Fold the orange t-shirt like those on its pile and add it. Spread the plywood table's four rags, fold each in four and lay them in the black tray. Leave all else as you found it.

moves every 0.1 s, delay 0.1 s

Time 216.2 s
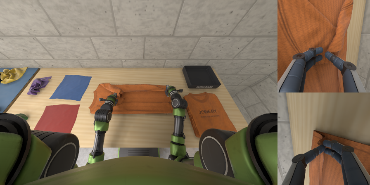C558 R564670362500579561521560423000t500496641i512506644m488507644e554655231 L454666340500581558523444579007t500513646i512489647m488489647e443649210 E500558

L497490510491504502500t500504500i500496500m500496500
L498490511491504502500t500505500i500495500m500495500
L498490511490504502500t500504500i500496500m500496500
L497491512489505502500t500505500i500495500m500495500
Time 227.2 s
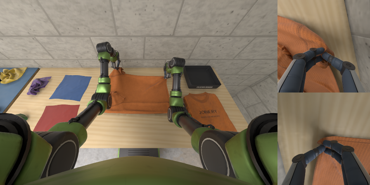C558 R564663396500600503521503402000t500496641i512506644m488507644e561639296 L454647409500600501548499588000t500504641i512493644m488492645e445626313 E500558

R500507504 L500512508m500514493
hold
hold
L500500500
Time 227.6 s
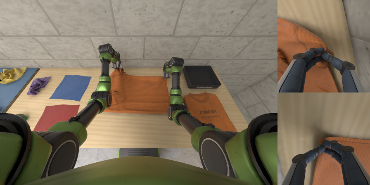C558 R564666398500600500521500402000t500496641i512506644m488507644e561638298 L454652413500600500548500588000t500504641i512493644m488492644e445624315 E500558

hold
hold
hold
hold
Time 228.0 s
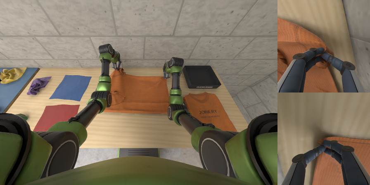C558 R564666398500600501521501402000t500496641i512506644m488507644e561638298 L454653413500600501548499588000t500504641i512493644m488492644e445624315 E500558

hold
R500498496501500500500 L500496494
R500497494502500500500 L500494488501499500500
R501496489505500500500 L500491480502499500500
R501494486507500500500 L500489474503499500500
R501494482508500500500 L500489469504499500500
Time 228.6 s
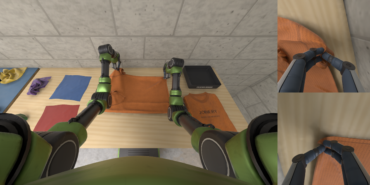C558 R564666397500600503521502402000t500496641i512506644m488507644e561639297 L454651411500600502547499588000t500504641i512493644m488492644e445626313 E500558

R501493481508500500500 L500489467504499500500
R501493480509500500500 L500491466505499500500
R500493480509500500500 L500493466505499500500
R500493479510500500500 L500495465507499500500
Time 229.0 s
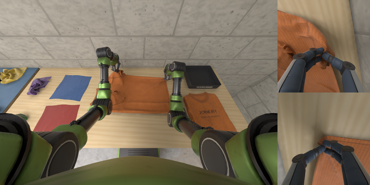C558 R565664392500599511521511403000t500496641i512506644m488507644e560644289 L454648401500600506546494589000t500504641i512493644m488492644e445633305 E500558

R499493479511500500500 L499495464508499500500
R500493478511500500500 L499496464509499500500
R500494478511500500500 L499497464509499500500
R500496478511500500500 L500498464509499500500
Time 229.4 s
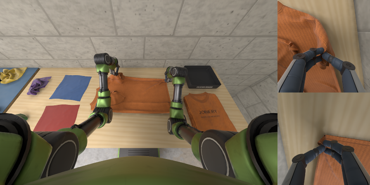C558 R565662386500597523521522405000t500496641i512506644m488507644e560649279 L453647391500599515545487588000t500504641i512493644m488492644e446641295 E500558

R500498478511500500500 L500500465508499500500
R500500479511500500500 L500503465508500500500
R500502479510500500500 L500507466508500500500
R500504480509500500500 L500512467508500500500
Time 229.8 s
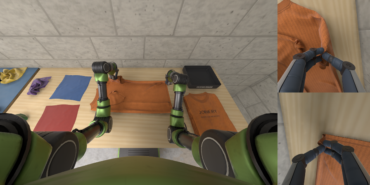C558 R565661379500593536521535409000t500496641i512506644m488507644e559653265 L453647379500597525544477587000t500504641i512493644m488492645e446649279 E500558

R500506480509500500500 L500515468507500500500
R500507481509500500500 L500517469507500500500
R500507481509500500500 L500517470507500500500
R500508481510500500500 L500518471507500500500
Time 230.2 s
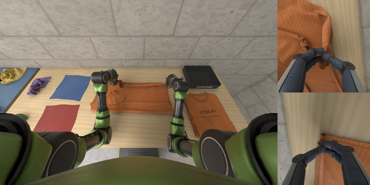C558 R565663374500590543521542412000t500496641i512506644m488507644e558655256 L453651371500595532544471585000t500504641i512493644m488492645e446653267 E500558

R500509481510500500500 L500519471507500500500
R500510482510500500500 L500520471506500500500
R500510483510500500500 L500521472506500500500
R500511483510500500500 L500521473506500500500
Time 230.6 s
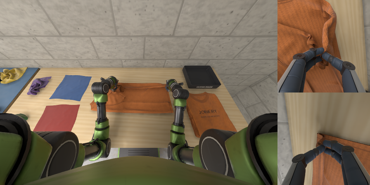C558 R565666368500584554521553418000t500496641i512506644m488507644e556656242 L453658361500592540544464582000t500504641i512493644m488492645e446656248 E500558

R500512484510500500500 L500522474506500500500
R500511486509500500500 L500520478505500500500
R500509489507501500500 L500516483504500500500
R500506493 L500510489
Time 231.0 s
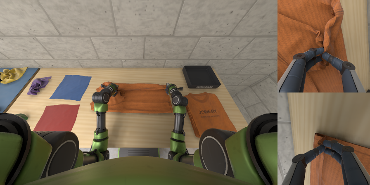C558 R564669365500579561521560423000t500496641i512506644m488507644e554655234 L453664355500589545544460580000t500504641i512493644m488492645e446655237 E500558

hold
R500501498501500500500
hold
L500500499
